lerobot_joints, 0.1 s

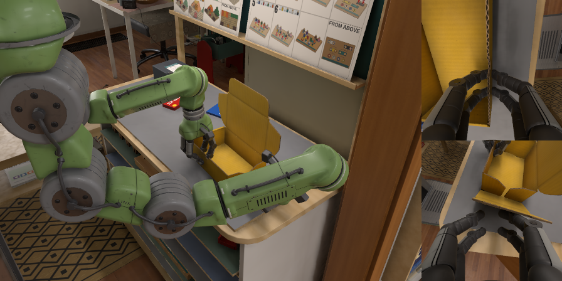R joints 25 2 47 55 104 -151 37, 511 -230 67, 5 65 -76, 96 17 21, 23, tips 18 -19 147, 18 20 147, -18 19 146, -18 -19 146. L joints -24 -17 79 41 41 -122 61, 483 20 45, 7 -1 -100, -99 10 -7, 0, tips 18 4 145, 18 -8 146, -18 -7 146, -18 5 145. Torso joints 667. Base. Camera -8 -737 718, 48 68 -56, 81 -59 -2
{"right_j1.pos": 25.2, "right_j2.pos": 1.8, "right_j3.pos": 47.0, "right_j4.pos": 54.8, "right_j5.pos": 104.2, "right_j6.pos": -150.5, "right_j7.pos": 36.7, "right_grip.pos": 18, "right_thumb_x.pos": 18.3, "right_thumb_y.pos": -19.4, "right_thumb_z.pos": 146.6, "right_index_x.pos": 18.4, "right_index_y.pos": 19.6, "right_index_z.pos": 146.8, "right_middle_x.pos": -18.4, "right_middle_y.pos": 18.7, "right_middle_z.pos": 146.4, "right_ring_x.pos": -18.4, "right_ring_y.pos": -19.0, "right_ring_z.pos": 146.4, "left_j1.pos": -24.4, "left_j2.pos": -17.2, "left_j3.pos": 78.8, "left_j4.pos": 41.1, "left_j5.pos": 41.1, "left_j6.pos": -122.2, "left_j7.pos": 60.6, "left_grip.pos": 0, "left_thumb_x.pos": 18.3, "left_thumb_y.pos": 3.7, "left_thumb_z.pos": 145.1, "left_index_x.pos": 18.4, "left_index_y.pos": -8.2, "left_index_z.pos": 145.7, "left_middle_x.pos": -18.4, "left_middle_y.pos": -7.3, "left_middle_z.pos": 145.6, "left_ring_x.pos": -18.4, "left_ring_y.pos": 4.7, "left_ring_z.pos": 145.2, "t1.pos": 667.3, "forward.pos": 0.0, "left.pos": 0.0, "turn_left.pos": 0.0}

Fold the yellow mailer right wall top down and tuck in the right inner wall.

{"right_j1.pos": 22.7, "right_j2.pos": 1.2, "right_j3.pos": 46.5, "right_j4.pos": 58.7, "right_j5.pos": 103.8, "right_j6.pos": -151.4, "right_j7.pos": 29.5, "right_grip.pos": 18, "right_thumb_x.pos": 18.4, "right_thumb_y.pos": -18.7, "right_thumb_z.pos": 146.9, "right_index_x.pos": 18.4, "right_index_y.pos": 19.1, "right_index_z.pos": 146.7, "right_middle_x.pos": -18.4, "right_middle_y.pos": 19.0, "right_middle_z.pos": 146.4, "right_ring_x.pos": -18.4, "right_ring_y.pos": -19.4, "right_ring_z.pos": 146.5, "left_j1.pos": -24.5, "left_j2.pos": -17.2, "left_j3.pos": 78.8, "left_j4.pos": 41.2, "left_j5.pos": 41.0, "left_j6.pos": -122.2, "left_j7.pos": 60.6, "left_grip.pos": 0, "left_thumb_x.pos": 17.8, "left_thumb_y.pos": -24.4, "left_thumb_z.pos": 126.1, "left_index_x.pos": 18.4, "left_index_y.pos": 33.7, "left_index_z.pos": 112.8, "left_middle_x.pos": -18.4, "left_middle_y.pos": 33.5, "left_middle_z.pos": 114.2, "left_ring_x.pos": -18.4, "left_ring_y.pos": -33.3, "left_ring_z.pos": 116.2, "t1.pos": 667.3, "forward.pos": 0.0, "left.pos": 0.0, "turn_left.pos": 0.0}
